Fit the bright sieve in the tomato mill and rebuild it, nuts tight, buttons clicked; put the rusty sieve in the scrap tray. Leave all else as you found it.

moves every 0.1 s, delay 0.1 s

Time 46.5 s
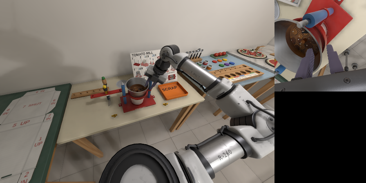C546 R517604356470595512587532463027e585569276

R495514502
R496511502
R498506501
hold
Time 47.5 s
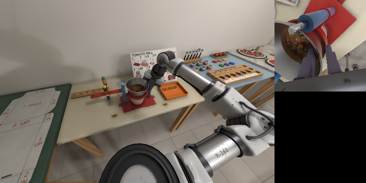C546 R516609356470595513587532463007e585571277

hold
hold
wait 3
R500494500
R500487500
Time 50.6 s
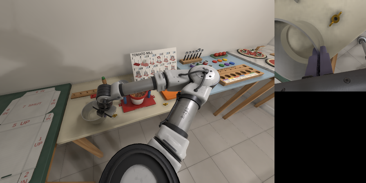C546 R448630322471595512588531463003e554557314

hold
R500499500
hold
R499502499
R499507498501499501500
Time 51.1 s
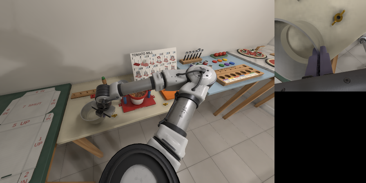C546 R448630322471595512587532463003e554557314

R499511498
R499511499501500501500
R500509500
R500507500
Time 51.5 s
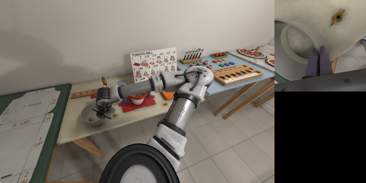C546 R448635321470595513587533464003e553559316

R500505500500500500523
R500503500
hold
hold
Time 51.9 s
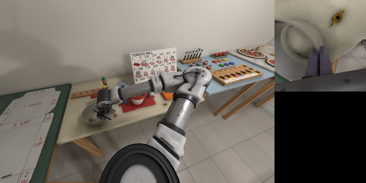C546 R448636321470595513587532464014e553560316

hold
hold
hold
hold
R503489498
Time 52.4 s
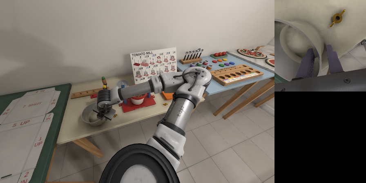C546 R448636321470595513587533464026e553560316

R507479498
R513475500500498499500
R517478505500496498503
R524480513500492496500
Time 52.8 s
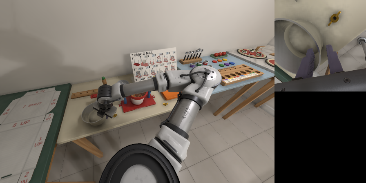C546 R452627322471595512589532466026e558556310

R531481519500487494500
R535482523500484492500
R535482523500483492500
R535482523499483491500
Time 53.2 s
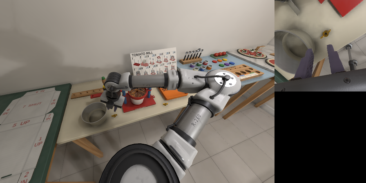C546 R465620330478597507596523485029e566556303

R535482524499482491500
R536483527500482491500
R537484530500483491500
R538486534500483491500
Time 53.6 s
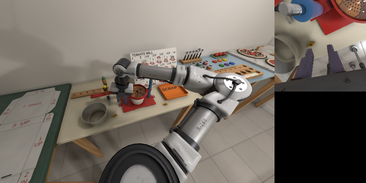C546 R480613340488599502599511509029e568555299

R538488538500484492500
R537492541500486493500e498499502
R535494541500489494500e497498503
R528496535501493496500
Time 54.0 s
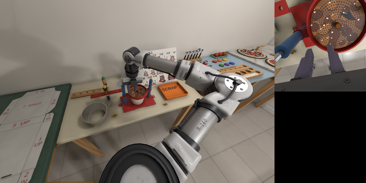C546 R497608357498600500596502529029e568555300

R520497526
R511499515
hold
hold
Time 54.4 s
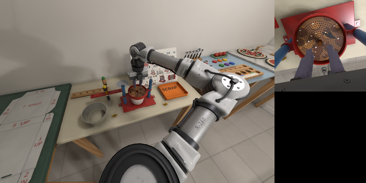C546 R501608363499600501595501530029e567556301

hold
hold
R499510500
R499519500499501500500
R499523500
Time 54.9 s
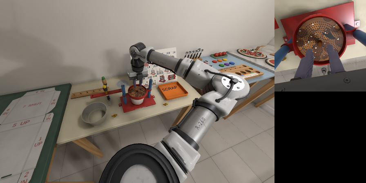C546 R501610363499600501595501530029e568557301

R500520500
R500516499
R500512500
R500507500
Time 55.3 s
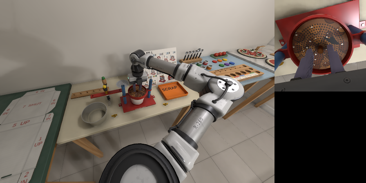C546 R501618362499600500596501529029e568561302

hold
hold
R500500500500500500471
hold
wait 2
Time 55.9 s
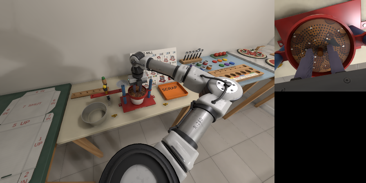C546 R501619363499600500596501529029e568561302

hold
hold
hold
hold
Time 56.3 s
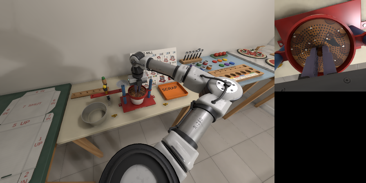C546 R501619363499600500596501529011e568561302

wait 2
R500492500
R501484499
R506480492500501500500
R514481484500502500500
R525484475500505500500
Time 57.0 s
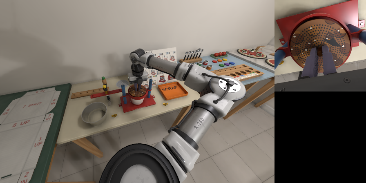C546 R503613359499600500596501528011e570558298

R536488470500508500500
R545495473499511500500
R550502480499513500500
R553509492499514500500
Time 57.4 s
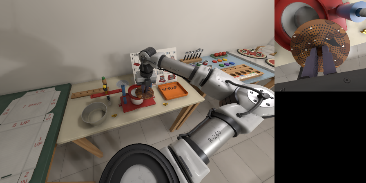C546 R517610350499600500599501517011e580558282

R553512502500515499500e513505471
R552514512500515499500e508506482
R550515520500514500500e505507491
R546517526500513500500
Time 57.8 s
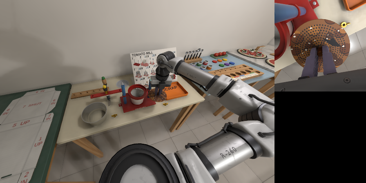C546 R538615351499600500600501497011e584561273

R543517531500512500500
R540517536501511499500
R538517539501510499500
R535517541501509499500
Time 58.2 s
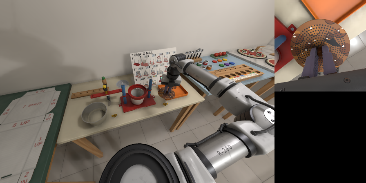C546 R556622364499600500598501480011e583565279

R533517542500508500500
R530517543500506500500
R528516542501504499500
R523514535501502499500
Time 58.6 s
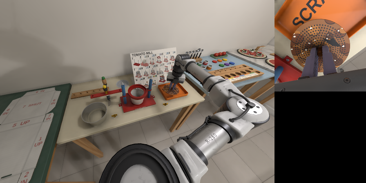C546 R569629380499600499595501470011e577571292

R518510526
R509505515
R503501506
hold
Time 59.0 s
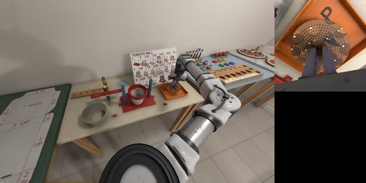C546 R575633389499600499595501469011e573573298

hold
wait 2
R499499501
hold
hold
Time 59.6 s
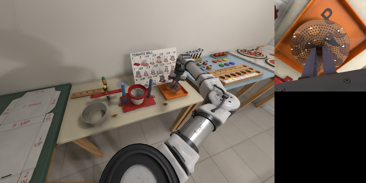C546 R575633389499600500595501469011e573573299

hold
R500509497
R500518494500499499500
R500522494
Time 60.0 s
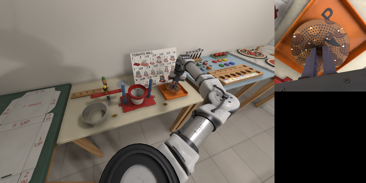C546 R575636388500600500595500469011e574575298

R499518497500499500500
R500515500
R500513500
R500510500
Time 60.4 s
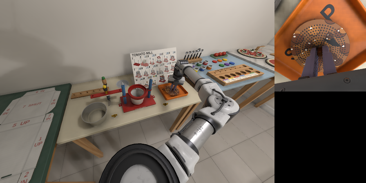C546 R575643387500600500596500470011e575578297

R500508500500500500519
R500504500
R500502500
hold
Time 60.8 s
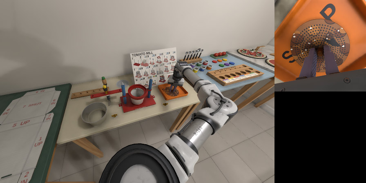C546 R575645387500600500596500470030e575579297

hold
hold
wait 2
R499489500
R497478501
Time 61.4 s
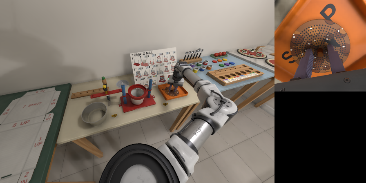C546 R575642387500600500596500470030e575578297

R487470502500499500500
R475471504500498500500
R462472506500496500500
R454474507500495500500
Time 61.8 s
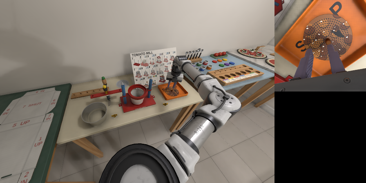C546 R566632389500600500596500473030e573572299

R449478507500493500500
R448481508500493500500
R447485507499493500500
R445488507499492500500
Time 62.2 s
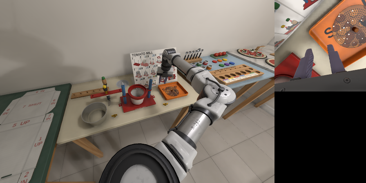C546 R546624392500600500598500482030e568568305

R445492506500492501500
R444494505500492501500
R445498503500492500500
R444500501500492500500
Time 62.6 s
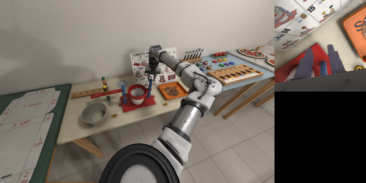C546 R520621394500600500600500495030e560566312

R444504499500492500500
R444505498500492501500
R444508498500492501500
R445509499500492501500
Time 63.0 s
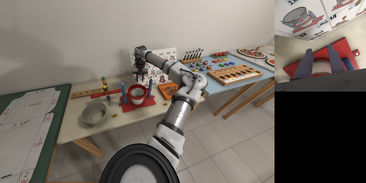C546 R501623394500600500600500504030e551567319

R445511500500492500500
R446511503501492500500
R448512510501492500500
R452513518500492501500
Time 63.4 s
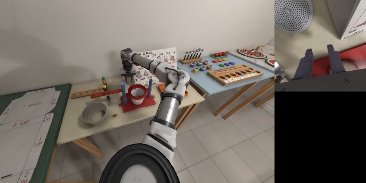C546 R479628396500600500599500516030e538569327

R460514529500493501500
R470513537500494500500
R482510537501496500500
R491507530
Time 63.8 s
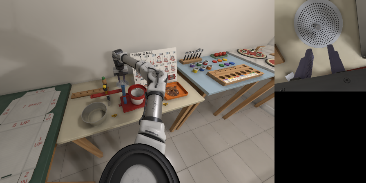C546 R466633410499600499597501524030e518574335

R498503518
hold
hold
R501500500
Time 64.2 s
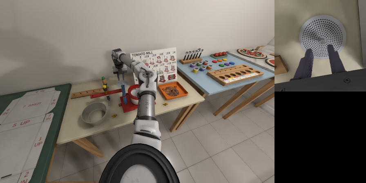C546 R465634413499600500597501524030e513575336

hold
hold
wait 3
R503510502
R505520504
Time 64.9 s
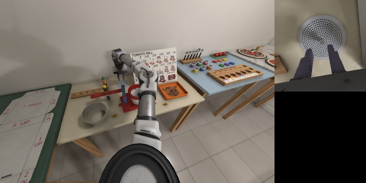C546 R466635413499600500597501524030e513576336

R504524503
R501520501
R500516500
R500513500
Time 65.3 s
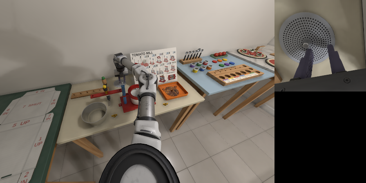C546 R467644414499600500597501524030e513580336

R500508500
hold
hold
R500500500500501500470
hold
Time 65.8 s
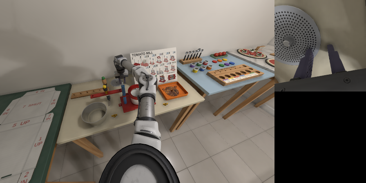C546 R467646414499600500597501524030e513581336

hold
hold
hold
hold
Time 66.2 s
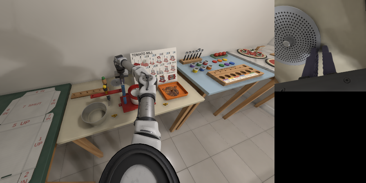C546 R467646414499600500597500523000e513581336

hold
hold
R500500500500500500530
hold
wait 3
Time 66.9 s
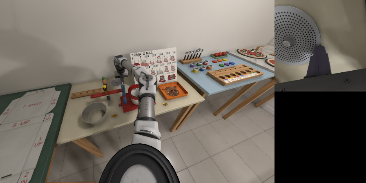C546 R467646414499600500597501523013e513581336

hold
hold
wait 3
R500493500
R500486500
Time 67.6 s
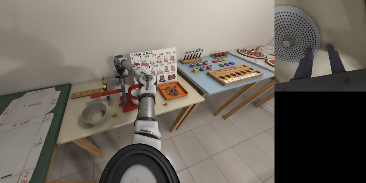C546 R467645414499600500597501523030e513581336

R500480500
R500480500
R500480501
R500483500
